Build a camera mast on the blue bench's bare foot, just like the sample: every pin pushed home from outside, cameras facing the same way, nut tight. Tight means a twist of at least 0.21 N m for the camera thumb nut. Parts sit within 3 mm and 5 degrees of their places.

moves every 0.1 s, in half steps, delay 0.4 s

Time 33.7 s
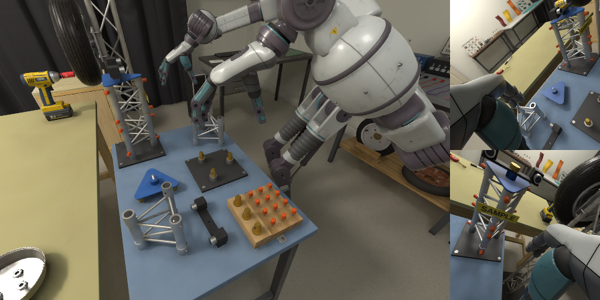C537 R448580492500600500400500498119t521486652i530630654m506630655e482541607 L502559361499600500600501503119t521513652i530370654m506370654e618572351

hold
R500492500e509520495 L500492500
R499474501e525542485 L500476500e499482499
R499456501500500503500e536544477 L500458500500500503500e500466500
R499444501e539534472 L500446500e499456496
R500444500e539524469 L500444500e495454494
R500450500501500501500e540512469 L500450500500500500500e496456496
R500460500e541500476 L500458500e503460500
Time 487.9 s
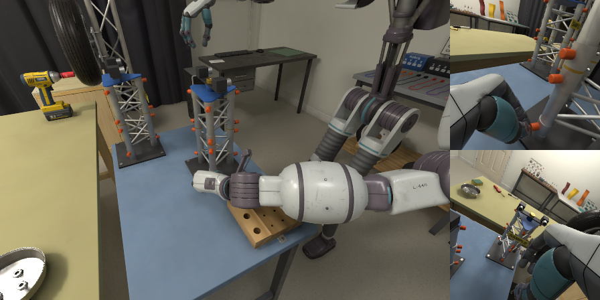C537 R475538484501600499406501466028t521534653i534583654m509582655e555495594 L485633385505571571600501492000t521448654i524432656m508446583e619578327

L497496453493508507500i501506498m500499499
L501492466484520512500t501495498i501507498m500499498
L508490477479526515500t501493498i501508498m500499497
L513488484477526515500t501492497i501509497m500500497
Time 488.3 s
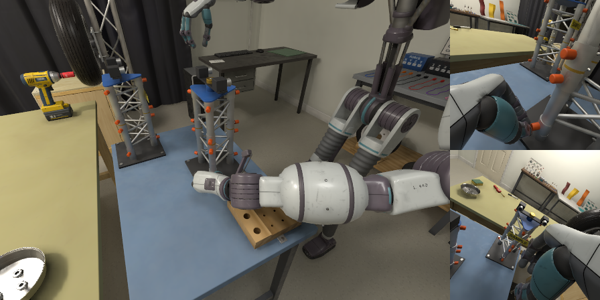C537 R475538484501600499406501466028t521534653i534583654m509582655e555495594 L485633382505571571600501492000t521447653i525431655m508446584e619578326

L520486491479526515500t501491497i501509497m500500497
L521480495479528515500i502510497
L525484498479528515500t501497499i501503499m500499497e502480474
L524482502481528515500t501498499i501502499m500500501
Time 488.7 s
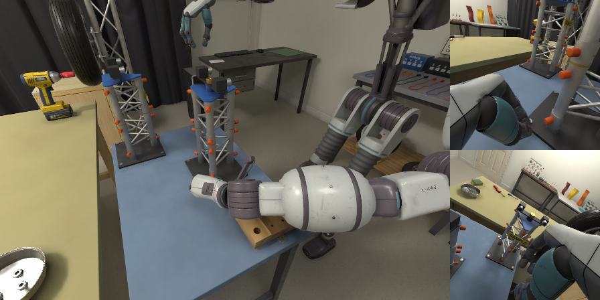C537 R475538484501600499406501466028t521534653i534583654m509582655e555495594 L486632374508579561597508477000t521448653i525433655m508445582e618574322

L528482504481528515500m500501503
L527482506483528516500m500501505
L527484506483530516500
L527484508484530514500m500500503
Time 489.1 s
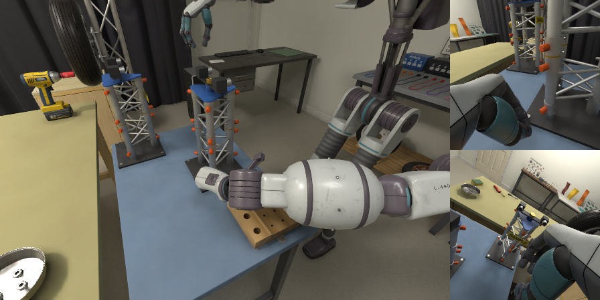C537 R475538484501600499406501466028t521534653i534583654m509582655e555495594 L490629373508588547590514459000t521448653i525433655m508445579e618571318

L526484512484530514500
L527486510483528516500
L526488512483528516500
L526488514484530514500
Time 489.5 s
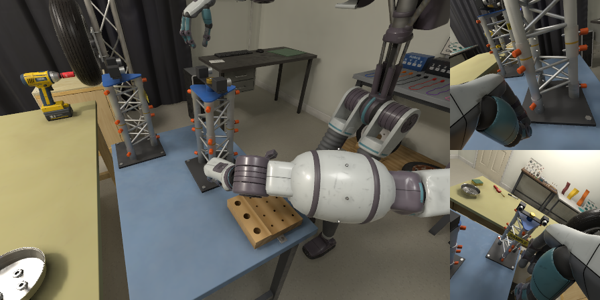C537 R475538484501600499406501466028t521534653i534583654m509582655e555495594 L496626373505594532577517438000t521449653i525432655m508445583e621568313

L524488514484530514500i500502499
L526492514484530514500t500498499
L524492514484530514500
L522490514484532514500
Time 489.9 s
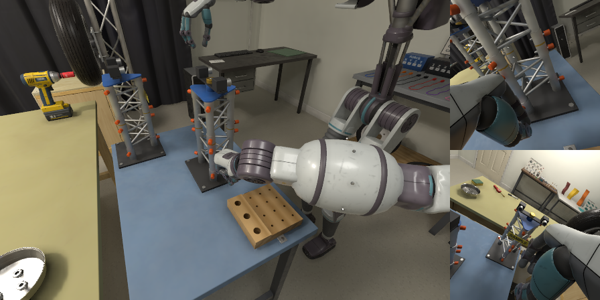C537 R475538484501600499406501466028t521534653i534583654m509582655e555495594 L502623375499598519560516421000t521449653i525432655m508445585e622566310

L524492516484532514500
L524494516484530512500
L523496518486530512500
L520494517486530512500
